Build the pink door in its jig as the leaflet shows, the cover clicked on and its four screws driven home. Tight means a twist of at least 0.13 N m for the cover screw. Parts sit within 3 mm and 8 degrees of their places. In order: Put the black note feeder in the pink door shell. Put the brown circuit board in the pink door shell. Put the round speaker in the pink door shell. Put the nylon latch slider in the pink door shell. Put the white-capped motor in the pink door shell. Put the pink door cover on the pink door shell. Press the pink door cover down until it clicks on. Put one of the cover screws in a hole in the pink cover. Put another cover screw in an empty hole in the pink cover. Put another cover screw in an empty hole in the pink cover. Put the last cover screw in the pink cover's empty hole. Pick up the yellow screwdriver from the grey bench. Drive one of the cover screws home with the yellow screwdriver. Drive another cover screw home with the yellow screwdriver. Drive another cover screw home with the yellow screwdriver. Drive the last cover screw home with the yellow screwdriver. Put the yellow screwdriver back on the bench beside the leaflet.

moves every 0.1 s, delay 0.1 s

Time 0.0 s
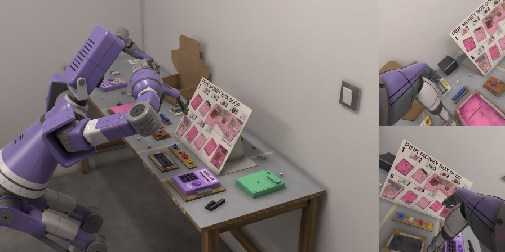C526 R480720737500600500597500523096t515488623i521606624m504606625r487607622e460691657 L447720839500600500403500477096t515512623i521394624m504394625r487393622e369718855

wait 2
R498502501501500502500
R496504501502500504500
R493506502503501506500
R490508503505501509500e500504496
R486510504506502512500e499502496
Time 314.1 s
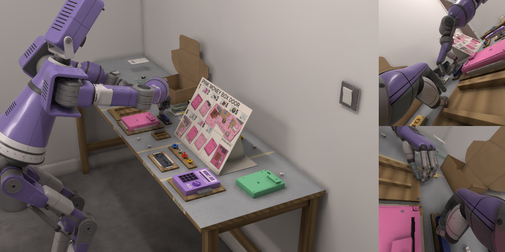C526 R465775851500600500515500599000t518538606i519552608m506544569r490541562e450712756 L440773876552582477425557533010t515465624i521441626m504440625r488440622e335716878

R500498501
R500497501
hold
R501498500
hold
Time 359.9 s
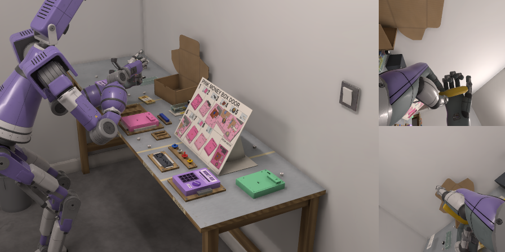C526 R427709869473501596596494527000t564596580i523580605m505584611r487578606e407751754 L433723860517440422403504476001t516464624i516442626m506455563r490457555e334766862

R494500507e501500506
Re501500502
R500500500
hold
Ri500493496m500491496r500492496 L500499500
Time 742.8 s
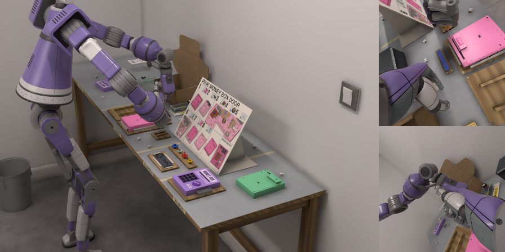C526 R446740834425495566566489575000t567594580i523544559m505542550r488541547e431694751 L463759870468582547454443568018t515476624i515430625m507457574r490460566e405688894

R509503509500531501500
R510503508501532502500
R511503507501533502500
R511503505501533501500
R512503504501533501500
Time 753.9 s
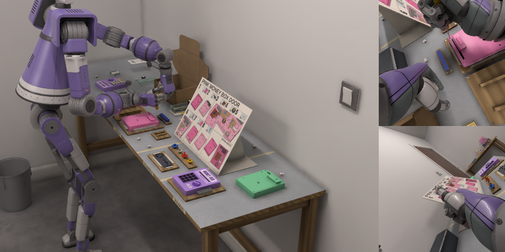C526 R475740833593494536535488407000t567594580i523544559m505542550r488541547e383731781 L463759870468582547454443568018t515476624i515430625m507457574r490460566e405688894

R497493502502488499500e499497478
R493494508501471499500e503490451
R486497512500456499500e514478427
R482499514500446499500e531463419
R478500511500441500500e546450423
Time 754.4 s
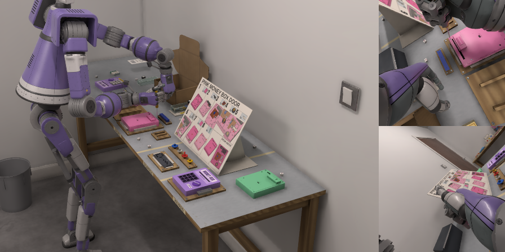C526 R470738837573493568567488427000t567594580i523544559m505542550r488541547e389723758 L463759870468582547454443568018t515476624i515430625m507457574r490460566e405688894

R476500507500441500500e558443441
R476502502499443501500e562443462
R479501497499446500500e560449483
R481501491499446500500
R482501487499445500500
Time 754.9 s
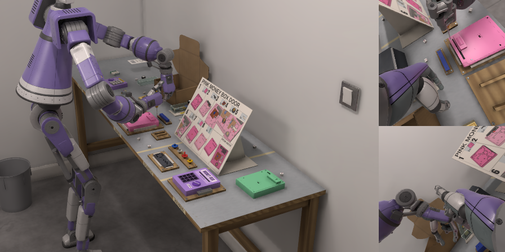C526 R456737841491492599599488508000t567594580i523544559m505542550r488541547e413702741 L463759870468582547454443568018t515476624i515430625m507457574r490460566e405688894

R484501485498446500500
R486501484498448500500
R490501485498456500500
R494501487498465500500
R497501490499474500500
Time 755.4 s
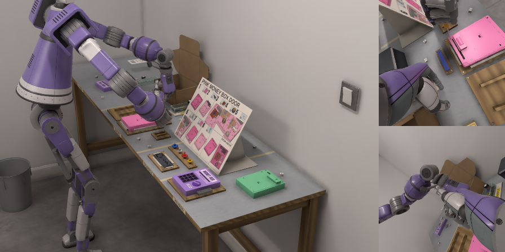C526 R446738832417493555555489582000t567594580i523544559m505542550r488541547e433695754 L463759870468582547454443568018t515476624i515430625m507457574r490460566e405688894

R498502494500483500500
R499503497500490499500
hold
hold
hold
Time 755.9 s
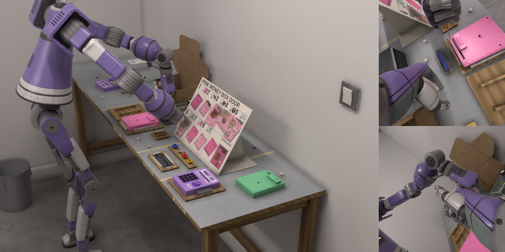C526 R444739828405494530530490595000t567594580i523544559m505542550r488541547e438697765 L463759870468582547454443568018t515476624i515430625m507457574r490460566e405688894

R500501500
R500503500
R498505499
R497505499500501500500
R499504502500507500500
R500503505500514501500
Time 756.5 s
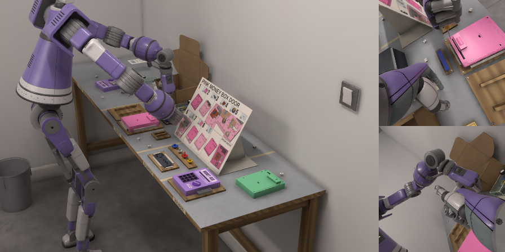C526 R444740828405495531532489594000t567594580i523544559m505542550r488541547e437698764 L463759870468582547454443568018t515476624i515430625m507457574r490460566e405688894

R501503507500521502500
R503503509500526502500
R505503511500531502500
R507503512501536502500
R509503512501538502500
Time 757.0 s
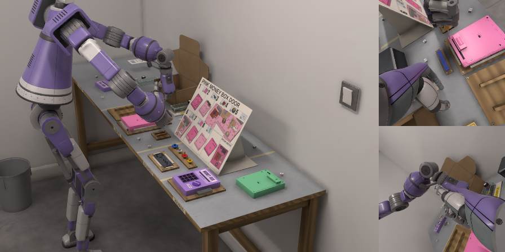C526 R446740834423495564564488576000t567594580i523544559m505542550r488541547e430696751 L463759870468582547454443568018t515476624i515430625m507457574r490460566e405688894

R511503510501539502500e472508479
R513503509501540502500
R514504508501540502500
R515504505501540502500
R516504503501540502500
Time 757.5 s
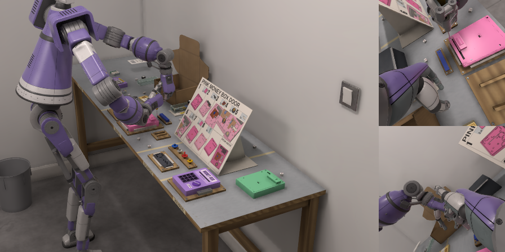C526 R456740841488494599598487511000t567594580i523544559m505542550r488541547e410704741 L463759870468582547454443568018t515476624i515430625m507457574r490460566e405688894

R516504501502539502500
R516504499502540502500e449541531
R516504496502540501500e454539542
R516504494502541501500e458537553
R515504492502543501500e464533563
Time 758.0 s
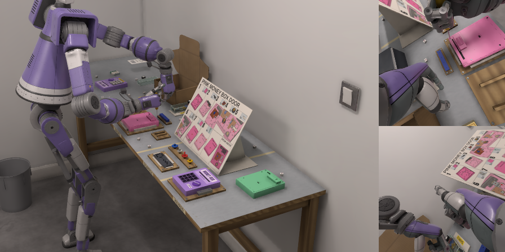C526 R466740841548494588587487452000t567594580i523544559m505542550r488541547e390720752 L463759870468582547454443568018t515476624i515430625m507457574r490460566e405688894

R514504490502542501500e476525567
R512504488502540500500e491518565
R510503488502536500500e500511558
R505499491502523500500
R501495496502507499500
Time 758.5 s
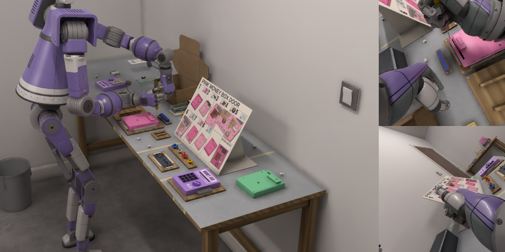C526 R475740833595495531530488405000t567594580i523544559m505542550r488541547e380732785 L463759870468582547454443568018t515476624i515430625m507457574r490460566e405688894

R497493502502488499500
R493494508501472499500
R487497512500456499500e514480426
R482499514500445499500e533465414
R478500512500442500500e550452420
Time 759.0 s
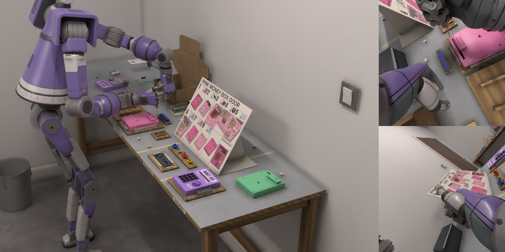C526 R470738838572493569568488428000t567594580i523544559m505542550r488541547e386724758 L463759870468582547454443568018t515476624i515430625m507457574r490460566e405688894

R477500507500443501500e562444439
R477501502499443501500
R478501496499445500500
R480502491499445500500
R482501487499445500500
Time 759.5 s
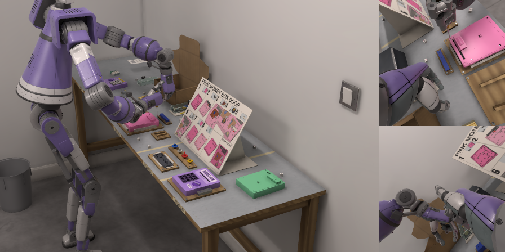C526 R455738841481492598598488518000t567594580i523544559m505542550r488541547e417699741 L463759870468582547454443568018t515476624i515430625m507457574r490460566e405688894

R484501484498445500500
R486502483498449500500
R490501485498457500500
R494500488499466500500
R497500491499475500500
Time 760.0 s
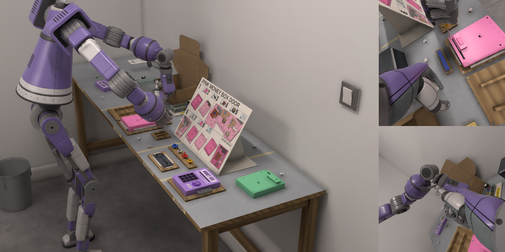C526 R446738832416493555555489583000t567594580i523544559m505542550r488541547e432696754 L463759870468582547454443568018t515476624i515430625m507457574r490460566e405688894

R499503494500483500500
R500503497500490500500
hold
hold
hold
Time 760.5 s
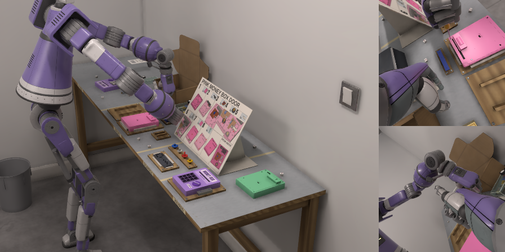C526 R444739828405493530531490595000t567594580i523544559m505542550r488541547e437698765 L463759870468582547454443568018t515476624i515430625m507457574r490460566e405688894

R500502500
R499503500500500499500
R498505499
R498505499500501500500
R499504502500506500500
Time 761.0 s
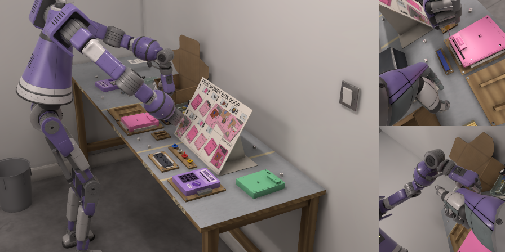C526 R444740828405494530530489595000t567594580i523544559m505542550r488541547e437698765 L463759870468582547454443568018t515476624i515430625m507457574r490460566e405688894

R500503505500513501500
R501503507500521501500
R503503509500527502500
R505503511500532502500
R507503512501536502500
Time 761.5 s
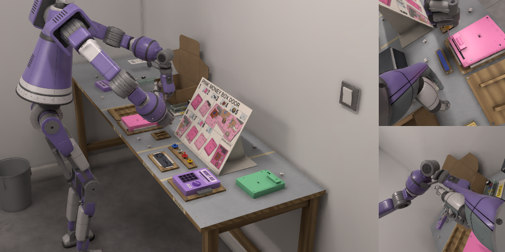C526 R446740834423496564564488576000t567594580i523544559m505542550r488541547e429697751 L463759870468582547454443568018t515476624i515430625m507457574r490460566e405688894

R509503511501538502500e473502474
R511504511501539502500e471507479
R513504509501539503500
R514504507501539503500
R515504505501539502500
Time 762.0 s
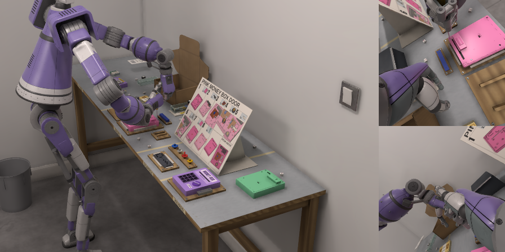C526 R455740841481494598597487518000t567594580i523544559m505542550r488541547e414702741 L463759870468582547454443568018t515476624i515430625m507457574r490460566e405688894

R515504503501540502500
R516504501501540502500
R516504498502539502500e446541533
R516504496502541501500e450539545
R516504494502543501500
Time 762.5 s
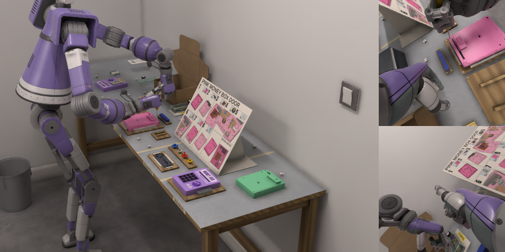C526 R466740840548494588587487452000t567594580i523544559m505542550r488541547e388721753 L463759870468582547454443568018t515476624i515430625m507457574r490460566e405688894

R515504492502543501500
R514504490502541501500
R512504488502540501500e498515560
R510503488502536500500e512509550
R505499492502522500500e509504531
